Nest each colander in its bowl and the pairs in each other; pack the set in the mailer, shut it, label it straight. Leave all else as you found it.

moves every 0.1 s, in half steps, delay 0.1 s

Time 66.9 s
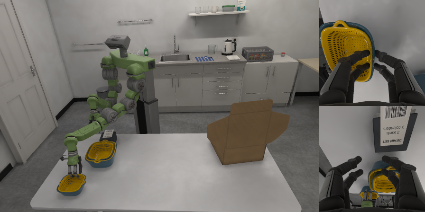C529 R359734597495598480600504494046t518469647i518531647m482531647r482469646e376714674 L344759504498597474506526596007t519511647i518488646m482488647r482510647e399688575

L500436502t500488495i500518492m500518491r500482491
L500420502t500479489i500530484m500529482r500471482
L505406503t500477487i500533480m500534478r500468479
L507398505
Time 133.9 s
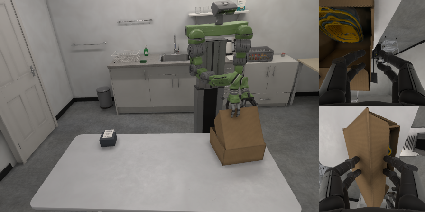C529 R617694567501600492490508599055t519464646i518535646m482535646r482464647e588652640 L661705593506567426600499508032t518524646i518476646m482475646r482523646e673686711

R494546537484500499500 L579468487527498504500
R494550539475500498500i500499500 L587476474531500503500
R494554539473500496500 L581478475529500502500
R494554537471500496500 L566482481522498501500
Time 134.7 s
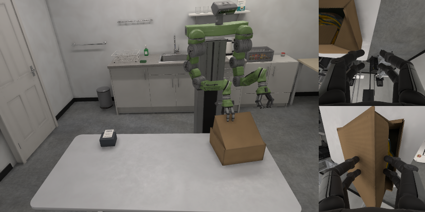C529 R616715581504591459490541591057t519463646i518536647m482536647r482463647e577673670 L686696589504585447600500508035t518526647i518475647m482474646r482525646e670683687

R499532516484500499500 Le498488502
R499518508491500497500t500503500r500502500
Rr500503500 L500500500
hold
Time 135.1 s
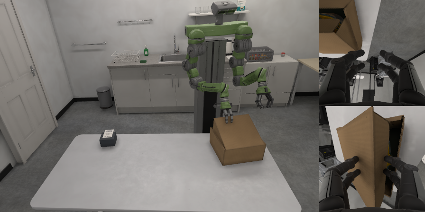C529 R615721584506587451491550586057t519463647i518536647m482536647r482463647e572677679 L685696590504585448600500508035t518526647i518475647m482474646r482525646e670682687

Ri500498500m500496499
R500502502498500500500t500503499
R497516505492498499500t500504499r500503499
R495528509488498500500
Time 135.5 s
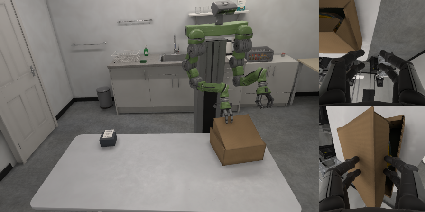C529 R615721584506586449491551586057t519463647i518537647m482537646r482463647e572678680 L686696589504585448600500508035t518526647i518475647m482474646r482525646e670682687

R494532515
R495528519502500500500i500497500r500503500
R495520519516500501500
R496514515529500502500
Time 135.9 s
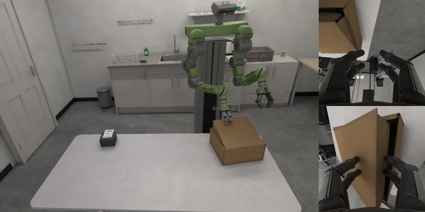C529 R615728587506585448490553584056t518464647i518537647m482536646r482464646e569679684 L686696590504585448600500508035t518526647i518475647m482474646r482525646e670683687

R498510511535500503500i500497500m500496500
R499514508537500504500m500496500
R499516506537500504500i500499500m500499500r500503500
R499514504537500504500t500501500i500501500m500502500
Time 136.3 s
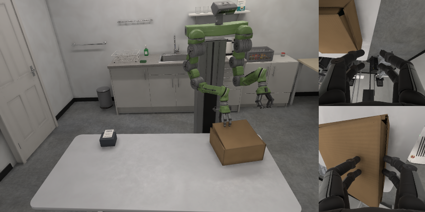C529 R614731589503596471489529595052t518466646i518534647m482533646r482465646e574677676 L686696589504585448600500508035t518526647i518475647m482474646r482525646e670683687

R499516504533500505500t500498500i500502500m500503500
R500518502527500504500
R500520502518500501500
R498520502512500500500
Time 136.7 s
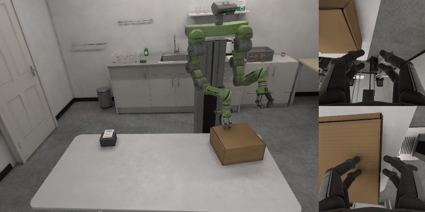C529 R614735590501600493488507599054t518465646i518535647m482535646r482465647e579675665 L686696589504585448600500508035t518526647i518475647m482474646r482525646e670683687

R498514502r500501500
hold
hold
R500494502r500500501 L486514502506508497500t500502500i500497500m500498500r500503500
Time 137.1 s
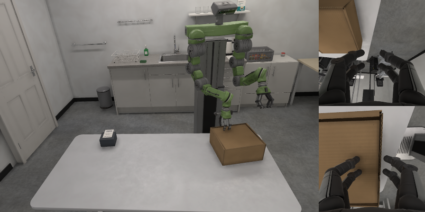C529 R614737590501600496488504599055t518465646i518536647m482535646r482466646e580674662 L686696589504585448600500508035t518526647i518475647m482474646r482525646e670682687

R500488502 L474532502511520494500
R500480500r500499500 L460546500517532489500t500502500m500498500
R498474500r500499500 L449558500520540487500
R498472500 L443568501524544486500
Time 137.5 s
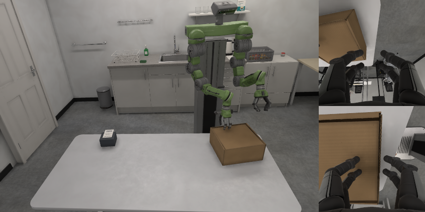C529 R614734590501600496488504599055t518465646i518536647m482535646r482465647e580674662 L679704589501590455599494490039t518528647i518472647m482473646r482528646e670683686

R498470502r500499500 L441570501524548488500
R501472504 L444566503522546488500
R500474502 L450558502520540489500
R500482502 L462544502517530491500
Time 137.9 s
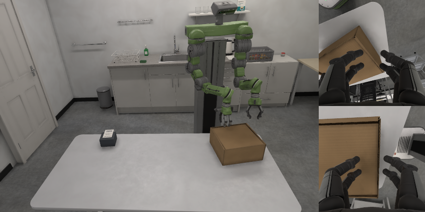C529 R614728590501600496488504599055t518465646i518536647m482535646r482465647e580672662 L667720590498596472589489457040t518528647i518472647m482472646r482528646e669683681

R498488502 L474530502511520494500
R498494502 L486516502504510497500
L494502501500504500500
hold
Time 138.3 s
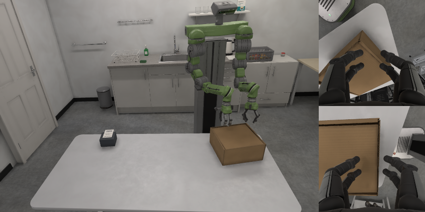C529 R614726590501600496488504599055t518465646i518536647m482535646r482464647e580671662 L662725590499598479583489445040t518528647i518472647m482472646r482528646e668683678

hold
hold
L500500502 B501497497
B502492493
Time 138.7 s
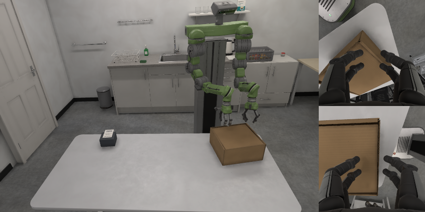C529 R614726590501600496488504599055t518465646i518536647m482535646r482464647e580671662 L662725590498598479582490444040t518528647i518472647m482472646r482528646e668683677

B502485488
B503479483
B504473478
R492498501 B505468473
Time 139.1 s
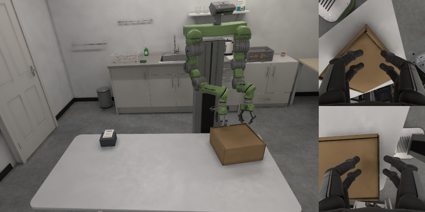C529 R600726588500600496493504600055t518465646i518536647m482535646r482464647e569671661 L648725585497598479580490440040t518528647i518472647m482472646r482528646e658683673

B505462469
B506457465
B507453462
B507449458
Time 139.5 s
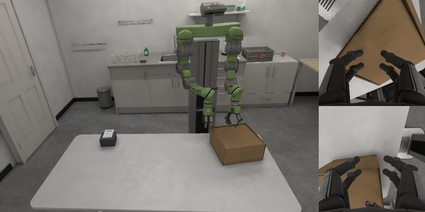C529 R575726586500600496502504600055t518465646i518536647m482535646r482464647e553671662 L622725579495598480574490434040t518528647i518472647m482472646r482528646e642683667

B507445454
B507441451
B508438449
B508436447
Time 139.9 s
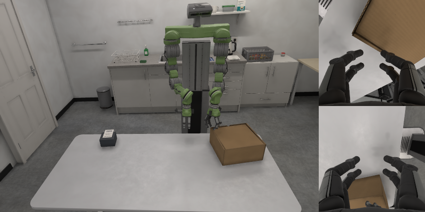C529 R529726589500600496518504598055t518465646i518536647m482535646r482464647e517671668 L574725575492598481563490423040t518528647i518472647m482472646r482528646e605683657

B508434445
B508433445
B508432444
B508431443
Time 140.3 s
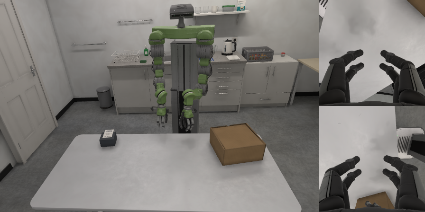C529 R487726598499600496532504595055t518465646i518536647m482535646r482464647e492671676 L531725577490598482551490414040t518528647i518472647m482472646r482528646e578683654

B508431443
B508431444
B508433445
B508436447
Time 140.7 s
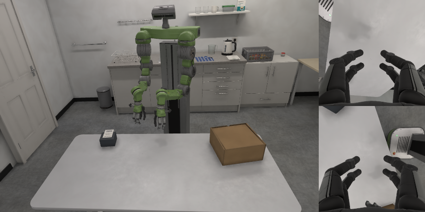C529 R441726616499600497548504588055t518465646i518536647m482535646r482464647e459671692 L480725588487598484535490407040t518528647i518472647m482472646r482528646e540683656

B508438448
B508441451
B507444454
B507448457
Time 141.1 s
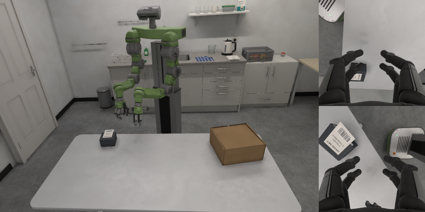C529 R403726638498600497561504580055t518465646i518536647m482535646r482464647e431671711 L438725604485598486521489403040t518528647i518472647m482472646r482528646e506683663

B506451460
B506456464
B506462468
B505467472
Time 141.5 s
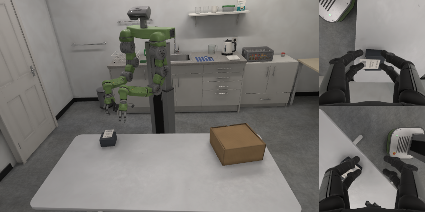C529 R377726659498600497569504572055t518465646i518536647m482535646r482464647e413671729 L407725622483598488509489401040t518528647i518472647m482472646r482528646e481683672

B504472477
B503478482
B503485487
B502491492
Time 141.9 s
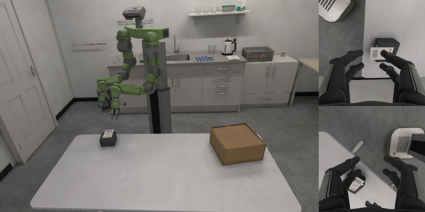C529 R363726672498600497574504567055t518465646i518536647m482535646r482464647e402671740 L391725633482598489503489401040t518528647i518472647m482472646r482528646e467683679

hold
hold
hold
hold
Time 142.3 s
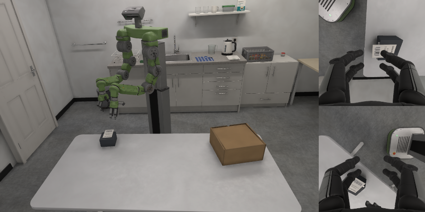C529 R362726673498600497574504567055t518465646i518536647m482535646r482464647e401671742 L389725634482598489502490401040t518528647i518472647m482472646r482528646e464684680

hold
hold
R487498518498500502500 L495506507493500497500
R471498533 L491514507485498496500
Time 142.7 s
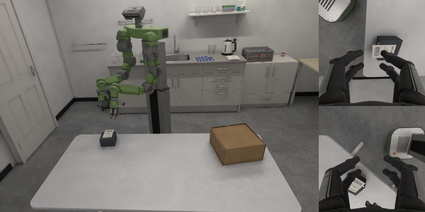C529 R361726675497600497574504567055t518465646i518536647m482535646r482464647e401671743 L389726634483598488502488401040t518528647i518472647m482472646r482528646e464684680

R457498549499500504500 L485522510477498496500
R445498561497500507500 L482528513471498495500
R438498571497500509500 L480532515467496493500
R435498573497500509500 L478532516464496492500
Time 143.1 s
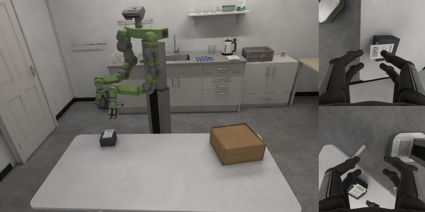C529 R351726685494600495574508567055t518465646i518536647m482535646r482464647e401672748 L386731635487595471503471404040t518528647i518472647m482472646r482528646e464685682

R435498575497502509500 L476534516464496492500
R433498573497502509500 L478536514465498493500
R433498573497500509500 L478536514465498493500
R437498573497500509500 L480534513465496493500
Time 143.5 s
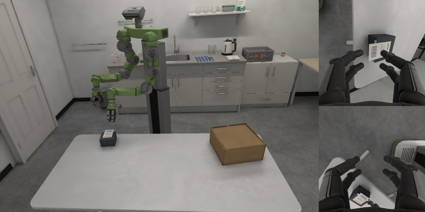C529 R336726700488599492574514566055t518465646i518536647m482535646r482464647e402673754 L381738638494585447503447415040t518528647i518472647m482472646r482528646e461686684

R440496568499500508500 L480532513468498493500
R445496559499500508500 L482530513473498494500
R459498547499500506500 L487522510477498496500
R473498533499502506500 L493514505483500497500
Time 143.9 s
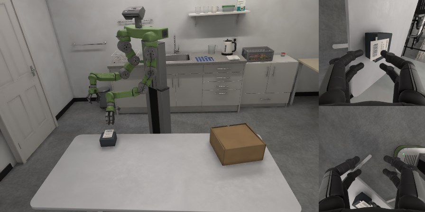C529 R323725714483598490573519566055t518465646i518536647m482535646r482464647e401673756 L376745640500571429501429429040t518528647i518472647m482472646r482528646e453685687

R488498516501502504500 L498508502
hold
R504498499
hold
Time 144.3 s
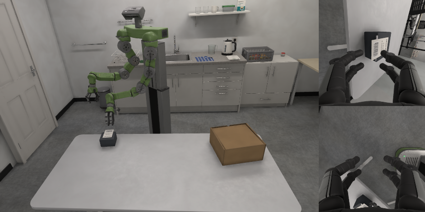C529 R320725717481598490573520565055t518465646i518536647m482535646r482464647e401673757 L375746640501567426500426433040t518528647i518472647m482472646r482528646e450685688

L502498500
hold
R504498499 L502498500
L504498499
hold
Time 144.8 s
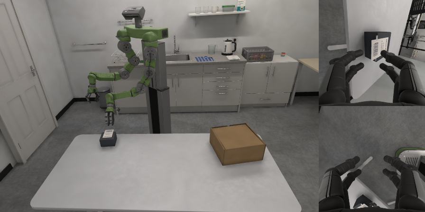C529 R320725717481598491573520565055t518465646i518536647m482535646r482464647e401673757 L375746640500567426500426433040t518528647i518472647m482472646r482528646e450685687

R504498499
hold
hold
L503516493496498501500t500495500i500505500m500505500r500496500
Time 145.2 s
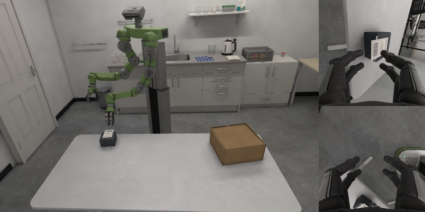C529 R320725717481598491573520565055t518465646i518536647m482535646r482464647e401673757 L375746640500567426500426433040t518528647i518472647m482472646r482528646e450685687

L504534485492498501500
L503540479490500500500t500495500i500505500r500496500
L502534473492500499500t500495500i500505500m500505500r500496500
L503520469494500501500t500495500i500505500m500505500r500496500
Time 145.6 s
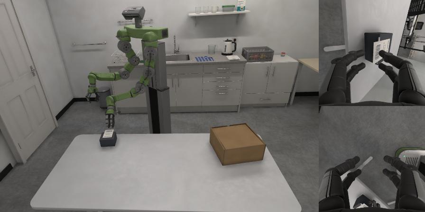C529 R320725717481598491573520565055t518465646i518536647m482535646r482464647e401673757 L376753636501562422500422438030t518523647i518477647m482477646r482524646e445684687

L503508467498500502500t500495500i500505500r500496500
L503502467t500495500i500505500m500505500r500496500
L503498469t500495500i500505500m500505500r500496500
L503498481t500495500i500505500r500496500
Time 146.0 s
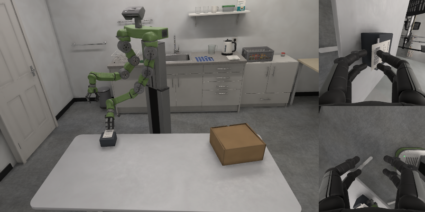C529 R320725717481598491573520565055t518465646i518536647m482535646r482464647e401673757 L376755630501561421501421439020t518517647i518482647m482481646r482520646e445684685

Lt500495500i500505500m500505500r500496500
Lt500495500i500505500m500505500r500496500
Lt500495500i500505500m500505500r500496500
L502498502t500495500i500505500m500505500r500496500
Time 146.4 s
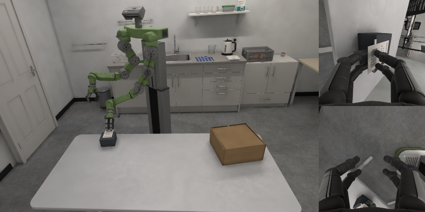C529 R320725717481598491573520565055t518465646i518536647m482535646r482464647e401673757 L376755628501561421501421439006t518510647i518488647m482488647r482515646e445684684

Lt500495500i500505500m500505500r500496500
Lt500499500i500506500m500505500r500496501
Lt500500499i500501499m500505500r500496500
Lm500500499r500495500
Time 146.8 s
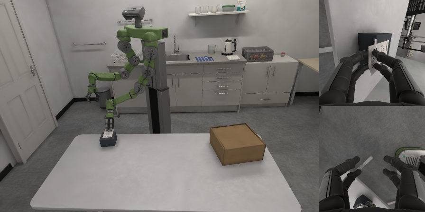C529 R320725717481598491573520565055t518465646i518536647m482535646r482464647e401673757 L376755628501561421501421439001t518508648i518491648m482491647r482512646e445684684

Lm500499499r500494500
Lt500495498i500507498m500506497r500496498
Lt500491496i500514495m500514494r500491495
R509496494500502498500t500505501i500495500m500496501r500505500 L503492504t500488495i500519492m500521491r500486493
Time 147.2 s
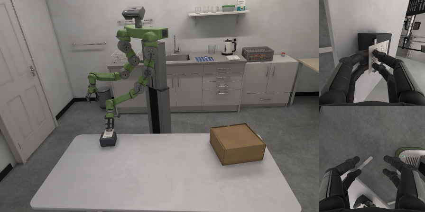C529 R320725717481598491573520565055t518465646i518536647m482535646r482464647e401673757 L376755628501561421501421439001t518508647i518491647m482491647r482508647e445684684

R519494481501508496500 L503482506t500487494m500518491r500485492
R533494464503514493500t500505500i500495500m500495500r500505500 L503474508i500514493m500515493
R545492450503520491500t500506500i500495500m500495500r500506500 L503464508m500512494
R553488441502526489500t500506500i500495500m500494500r500506500 L502452502r500484492
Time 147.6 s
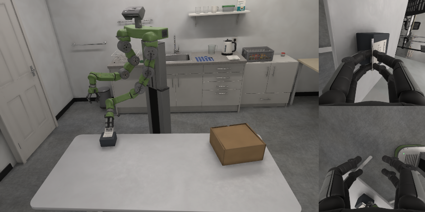C529 R324725713484598493577517561046t518469647i518532647m482532647r482468647e401673756 L376752628501561421501421439000t518507646i518496646m482497645r482508646e447684685

R556486434502528488500t500506500i500495500m500495500r500506500 L502440500
R556488432502526488500t500506500i500494500m500495500r500506500 L502428498
R551490439502524488500t500506500i500494500m500495500r500506500 L500416498
R543492451500520490500t500506500i500494500m500495500r500506500 L499416506500506500500
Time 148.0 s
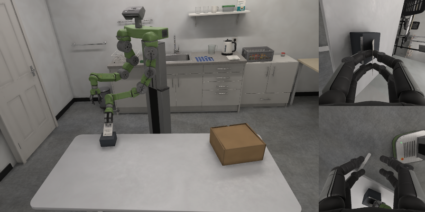C529 R336722700491600497589509545034t518476647i518526647m482526647r482475647e399672751 L376739629501562421501421438000t518507646i518496646m482497645r482508646e451685685

R531492467501516492500t500506500i500494500m500495500r500506500 L496428523500518498500
R521494480499510494500t500506500i500494500m500495500r500506500 L493446535500532498500
Rt500506500i500494500m500495500r500506500 L494462539500546500500
R504498499t500506500i500494500m500495500r500506500 L496472539500554500500
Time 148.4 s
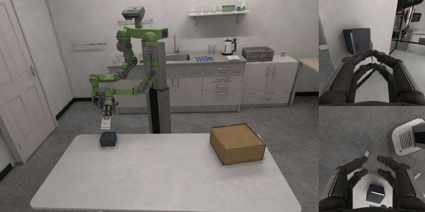C529 R342721691497600499594504534019t518484647i518519647m482520647r482482647e398671747 L374724633491562422492422438000t518507646i518496646m482497645r482508646e457685687

Rt500506500i500494500m500495500r500506500 L494474541500558500500
Rt500506500i500494500m500495500r500506500 L491474544500558500500
Rt500506500i500494500m500495500r500506500 L491476546500558500500i500512494m500511495
Rt500505500i500494500m500495500r500506500 L489476548500558498500
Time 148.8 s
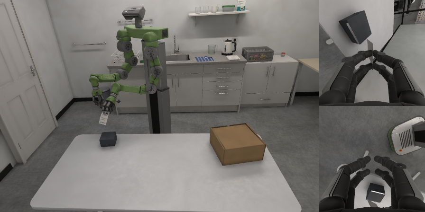C529 R343721691497600499594504533005t518491647i518512647m482515647r482489647e397671747 L372718642460563433468422446000t518507646i518496646m482497645r482508646e473687688

Ri500494500m500494500r500506500 L489476548502558498500
Ri500495500m500494500 L489478546502556500500
Ri500495499m500494500r500503499 L489478544502552500500
Rt500503498i500495498m500498499r500503498 L492480538500544500500
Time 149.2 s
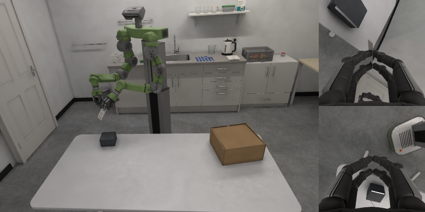C529 R343721691497600499594503534000t519495648i518508648m482509647r482495647e397671747 L368713653437564456447423464000t518507646i518495646m482497645r482508646e483686688

Ri500495497m500497498r500504498 L494486527500534500500
Rt500504498i500494497m500497498 L497492517500522500500
Rt500505498i500492497m500494498r500507498 L499496508
Rr500506497
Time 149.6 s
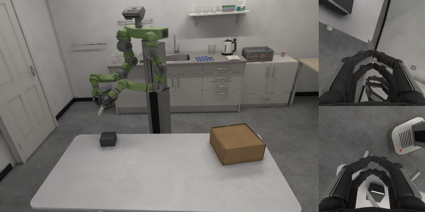C529 R343721691497600499594504534000t519495647i518507647m482508647r482495647e397671747 L366710660428564473440423478000t518507646i518495646m482497645r482508646e486685689

hold
Rt500504498i500494497m500495498
Rr500505498
hold
L502500502
hold
L502500502
Rt500503498
hold
Rr500505497
